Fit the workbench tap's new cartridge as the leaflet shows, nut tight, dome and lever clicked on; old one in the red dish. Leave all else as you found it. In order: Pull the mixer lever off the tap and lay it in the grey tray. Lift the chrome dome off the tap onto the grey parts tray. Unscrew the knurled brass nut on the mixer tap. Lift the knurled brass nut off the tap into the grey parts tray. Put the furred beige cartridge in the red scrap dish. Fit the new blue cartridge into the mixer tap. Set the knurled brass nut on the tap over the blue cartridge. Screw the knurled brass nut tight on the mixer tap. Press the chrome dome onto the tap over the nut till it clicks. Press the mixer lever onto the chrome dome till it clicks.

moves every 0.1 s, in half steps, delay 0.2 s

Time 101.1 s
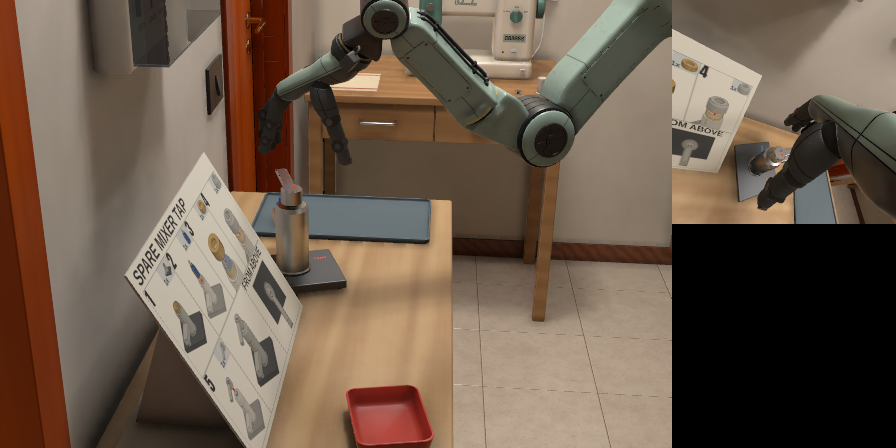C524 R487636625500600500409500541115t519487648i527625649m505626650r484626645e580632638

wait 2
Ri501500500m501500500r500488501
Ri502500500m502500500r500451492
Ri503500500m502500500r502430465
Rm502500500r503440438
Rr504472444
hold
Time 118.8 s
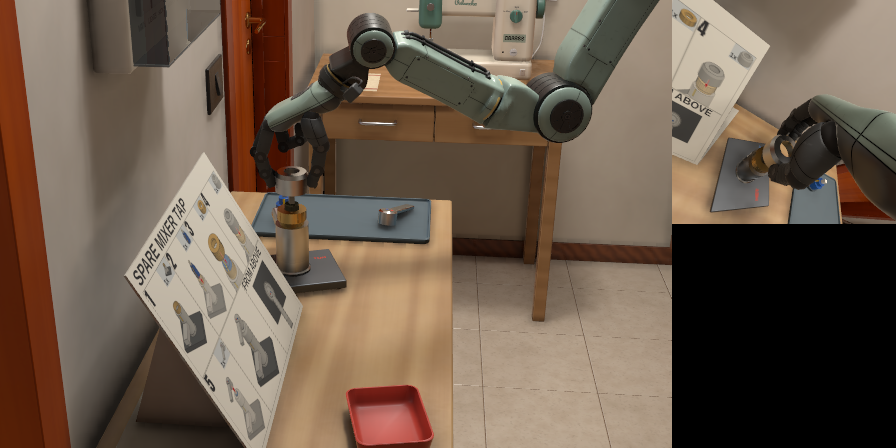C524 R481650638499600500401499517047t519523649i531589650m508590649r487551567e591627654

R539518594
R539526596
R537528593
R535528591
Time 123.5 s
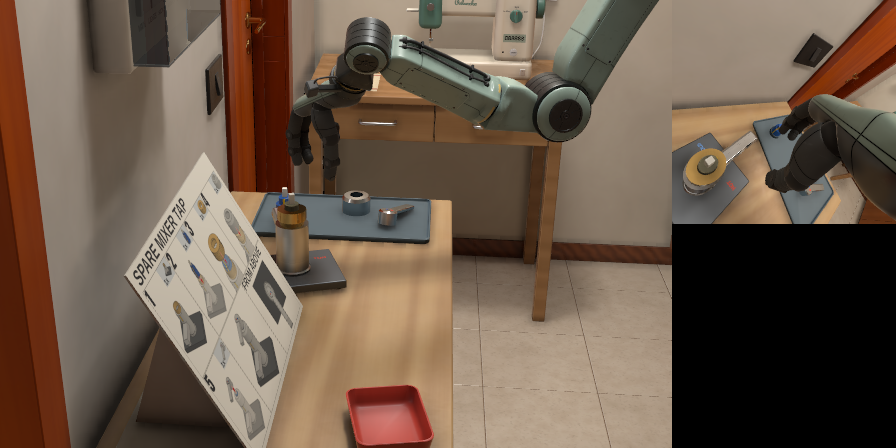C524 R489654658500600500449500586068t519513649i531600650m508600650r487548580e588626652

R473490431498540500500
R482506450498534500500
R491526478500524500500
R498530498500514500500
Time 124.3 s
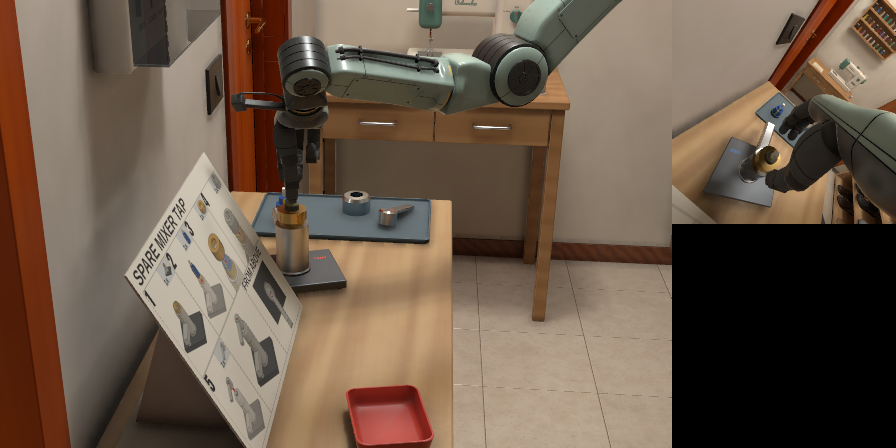C524 R481655636500600501493499600068t519513649i531600650m508600650r487548580e567607637

R500516500500502500500t500502499i500496500m500497500
R500532500t500504499i500495500m500495500
R500538500500504500500t500504500i500495500
R502536500t500505500i500495500m500495500
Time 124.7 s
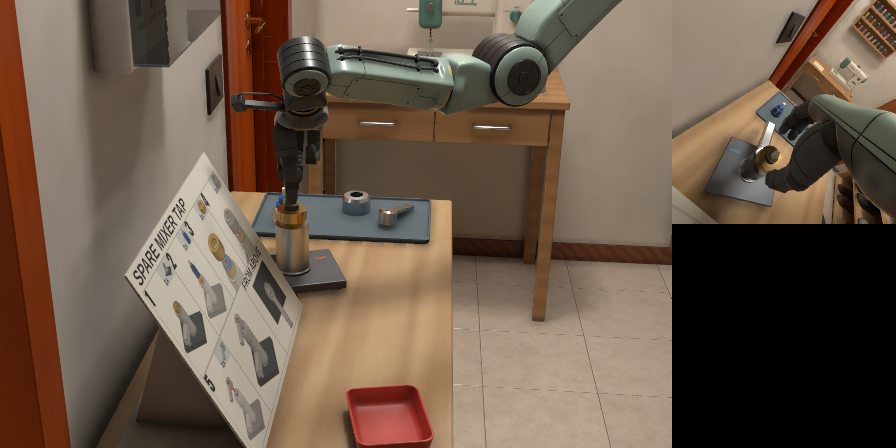C524 R481655636500600500493500600067t519513649i531600650m508599650r487548580e567607637

R500532500500502500500m500496500
R500528502500504500500t500503500m500498500
R500514502t501513498i499493499m500494499r500501497
Rt500501500i500499500m500499500r500501500
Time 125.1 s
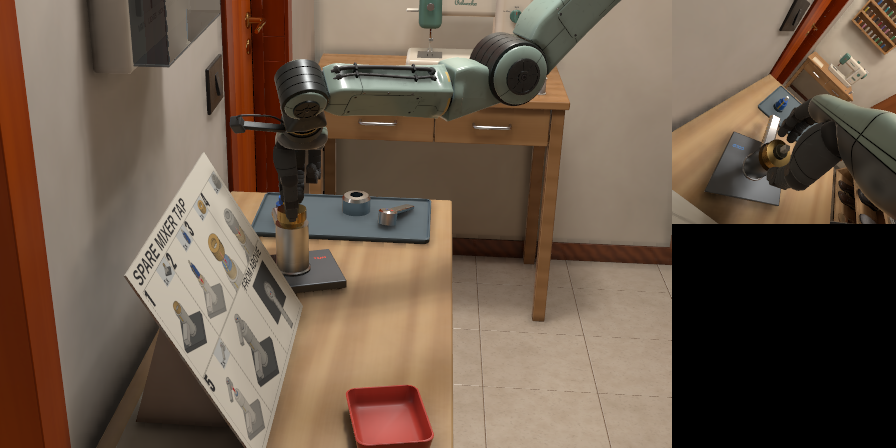C524 R481664636500600500496500600055t519519649i531592650m508593650r487548580e567606637

Ri500501500r500500501
Rt500496501
R500500500
Rm500501500
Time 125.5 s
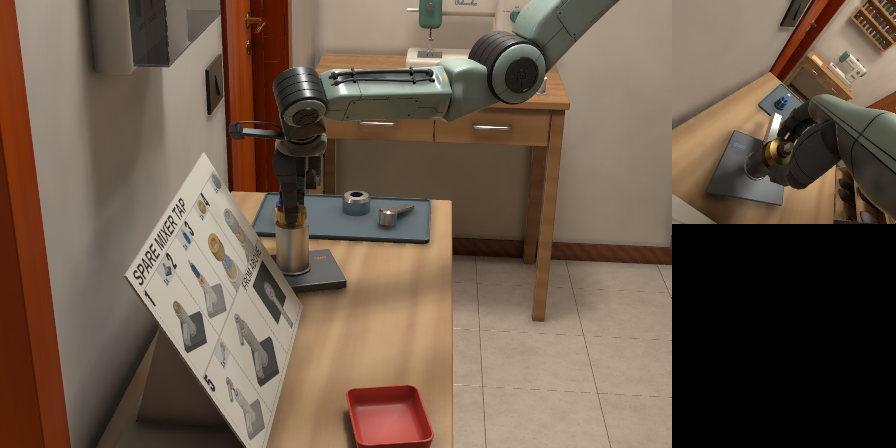C524 R481666637500600500497500600049t519522648i531590650m508590649r487549579e566606637

Rt500504500i500497500m500497500
Rt500508500i500493500m500493500
Rt500511500i500490500m500490500
Rt500501500i500501500m500501500
Rt501513497i499496499m500496498r500500498
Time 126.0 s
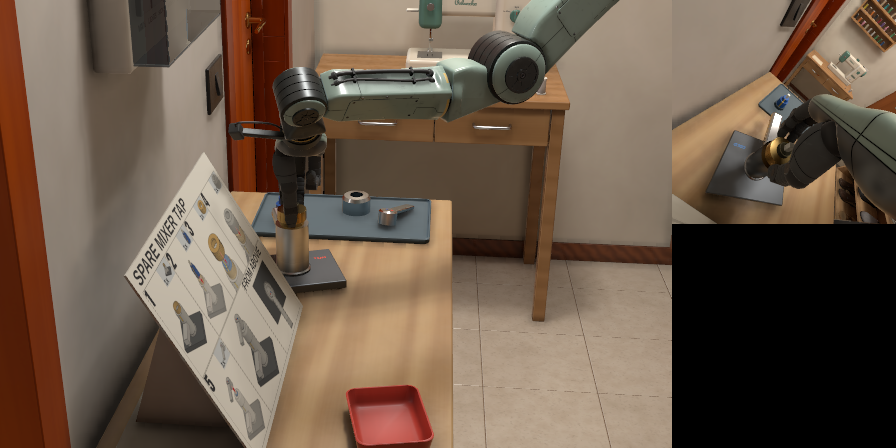C524 R481666637500600500497500600046t520524649i531588650m508588650r487548580e566606637

Rt502527492i498490497m499490495r500500496
Rt503536488i498484496m499484494
Rt503534489r500500496
Rt504535489i498482496m500482495r500500497
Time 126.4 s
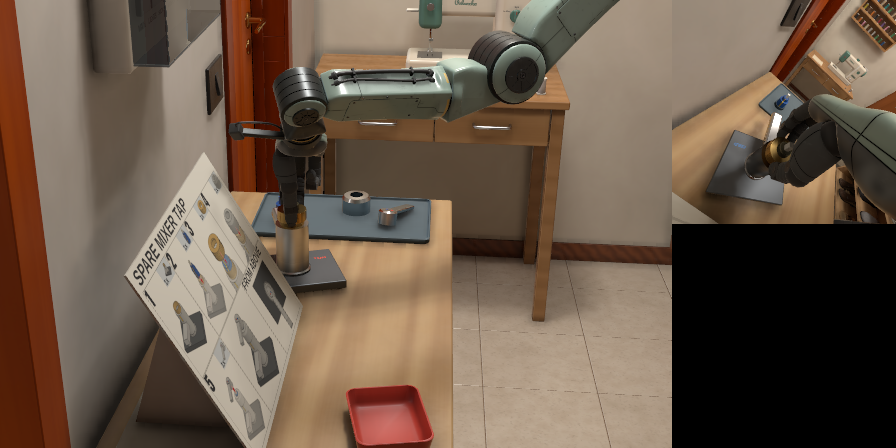C524 R481666636500600500497500600041t520527649i530586650m508587649r487548578e566606637

Rr500500497
Rr500500497
Rr500501497
hold
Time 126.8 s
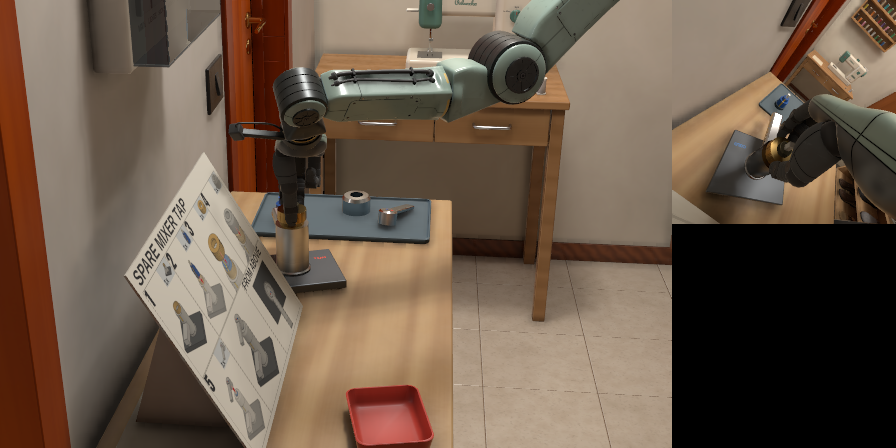C524 R481666636500600500497500600039t519527649i530586650m508586649r487548574e566606637

R502498502500496500500t503536488r500501497
R500498502500488500500
R500498502500482500500
R502498502500476500500r500501498
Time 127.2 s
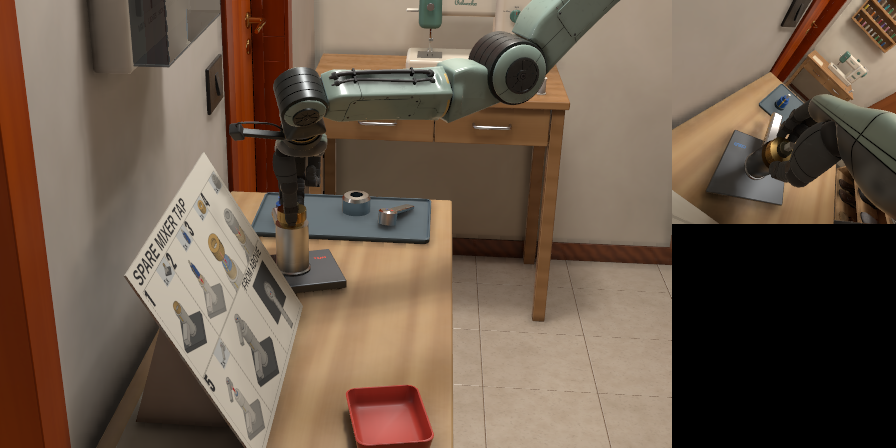C524 R481666636500600500496500600039t520527649i530585650m508585649r487550571e567606637

R500498502500472502500
R500498502500470502500
R500498502500468500500
R500500502500464500500
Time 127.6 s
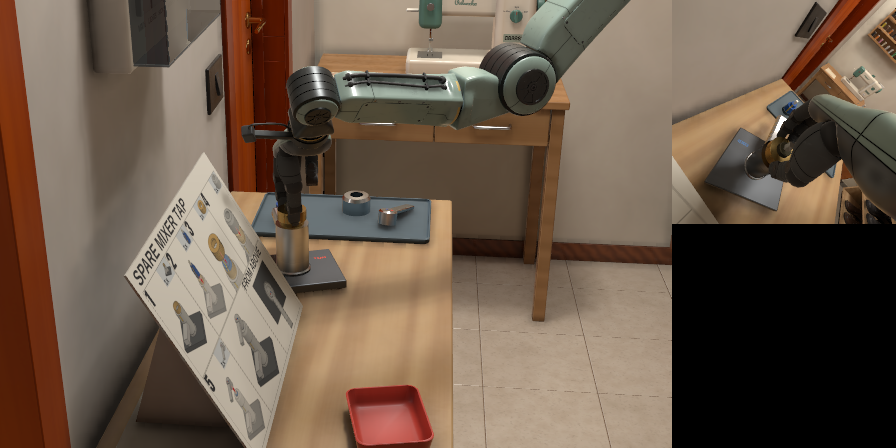C524 R481666636500600500479500598039t520527649i530585650m508585650r487551568e572612639

R500500502500460500500
R500498502500456500500
R500500502500446502500
R500500502500434502500
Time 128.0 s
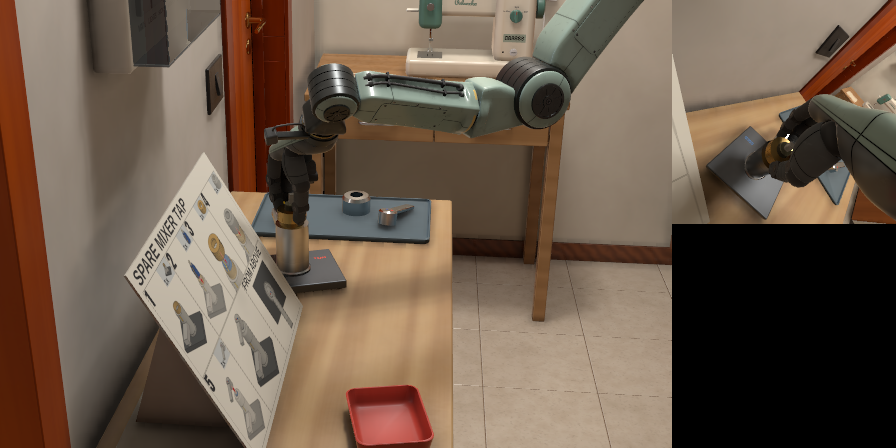C524 R481666636500600500457500590039t520527649i530585650m508585650r487551567e579618642

R500500502500428500500
R500500502498428500500
R500500502498430502500
R500500500500432502500
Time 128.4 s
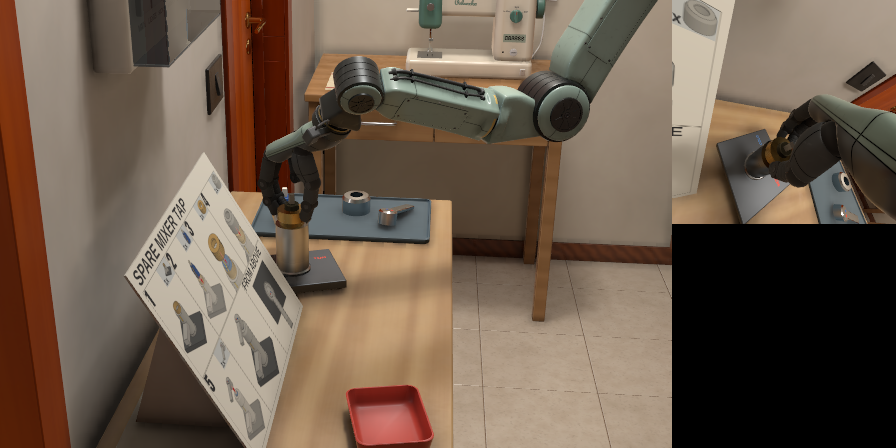C524 R481666636501600501418500557039t520527649i530585650m508585649r487551567e588626648

R500500500500434502500
R498500500498436500500
R498500502498436500500
R498500500498436500500
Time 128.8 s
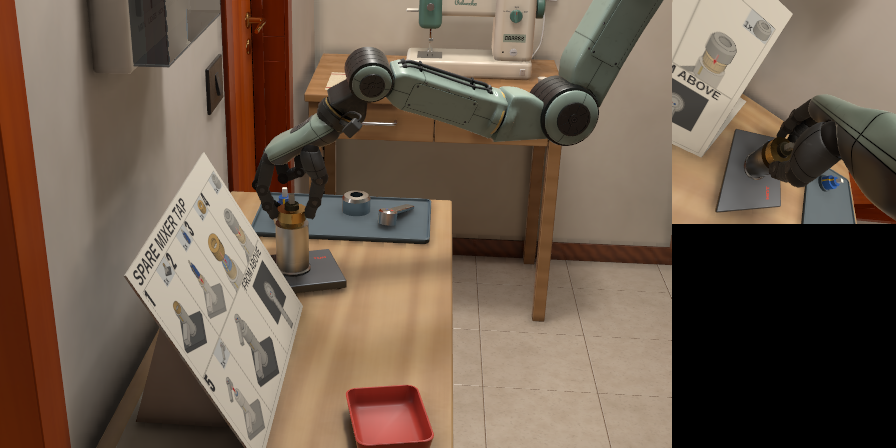C524 R481666637500600501400500509039t520527649i530585650m508585650r487551567e594629655

R498500500498436500500
R498500500498434500500
R498500500498432500500
R498500500498430500500
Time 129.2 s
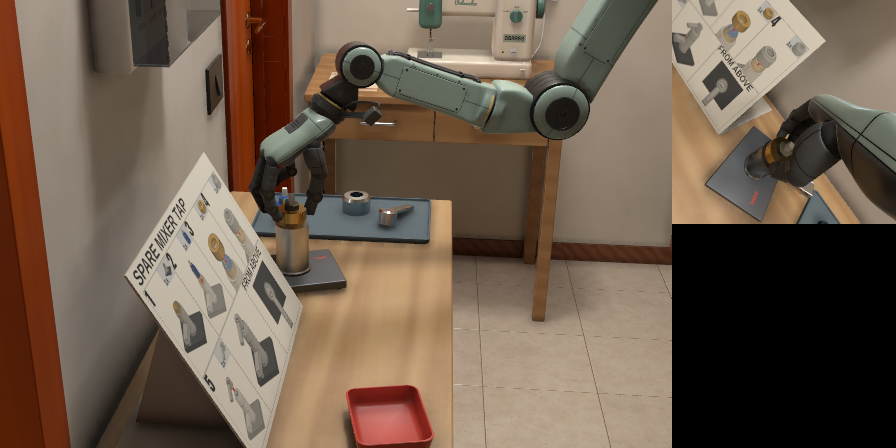C524 R481666637500600500408500461039t520527649i530585650m508585650r487551567e590628660

R498500500498430500500
R498500498500428500500t501536488r500501500
R498500498500426500500
R498500498498428498500
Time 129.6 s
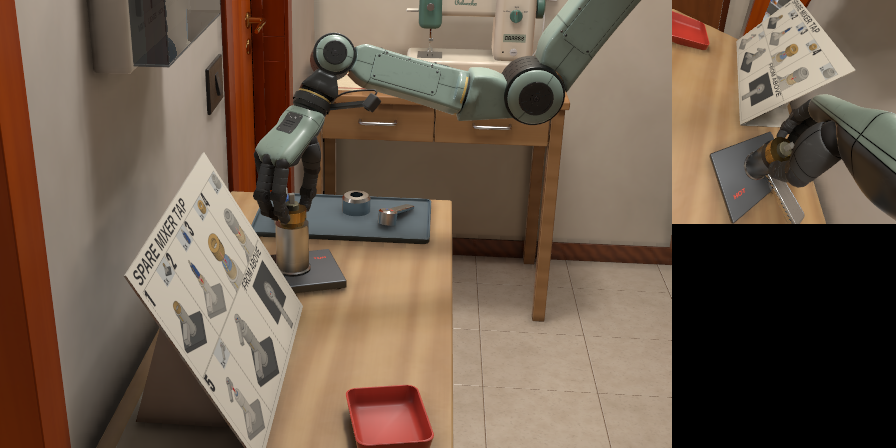C524 R481666637500600500440500420039t520527649i530585650m508585650r487551567e580622664

R498500498498436498500
R498500498500442498500
R500500498500446500500
R498500498500452500500
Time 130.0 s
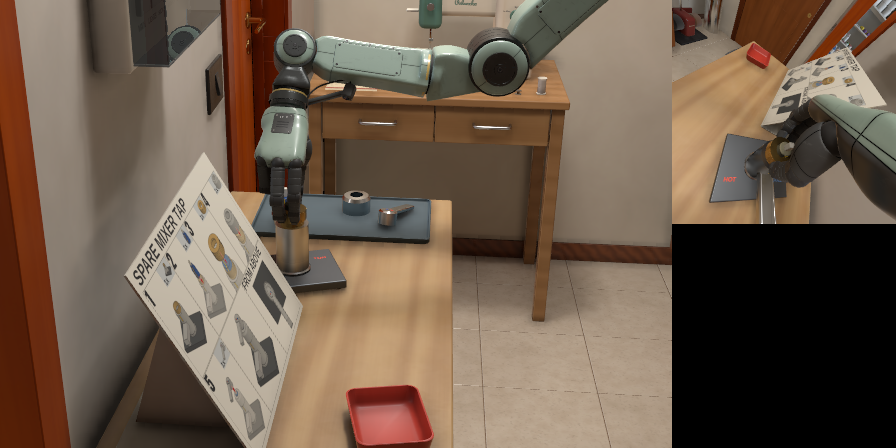C524 R481666637500600500489500401039t520527649i530585650m508585650r487552567e565610666

R498500498500462498500
R500500498500478498500
hold
hold
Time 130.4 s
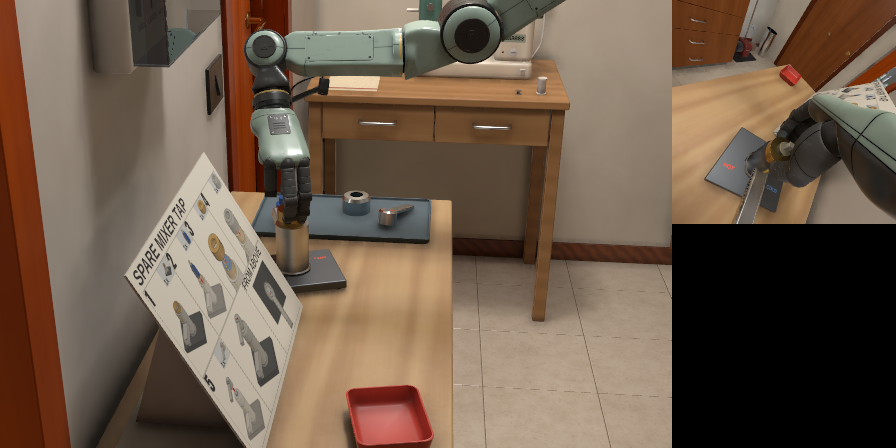C524 R481666637500600500525500403039t519527649i530585650m508585650r487552567e553595665

Rt501527493i499487497m500487496
R500498498500502500500t500509498i500496499m500496499
R500498498500504500500t500499500i500501500m500501500
R500498498500508500500
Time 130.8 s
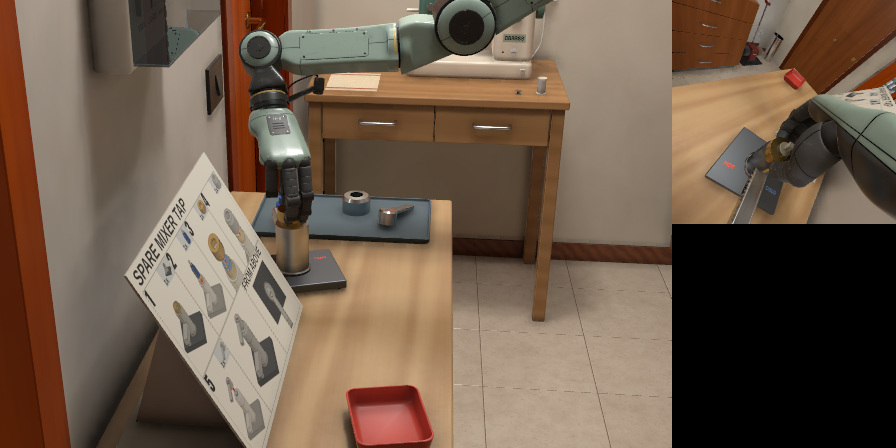C524 R481666637500600500528500404039t519527649i531585650m508585650r487552567e552594664

R500498500500522500500i499501500m500501500
R500500500500538500500t500501500i500501500m500501500
R502500500500546500500t501499500i500503500m500503500
R502500500500546500500t501495500i500506500m500505500r500499503
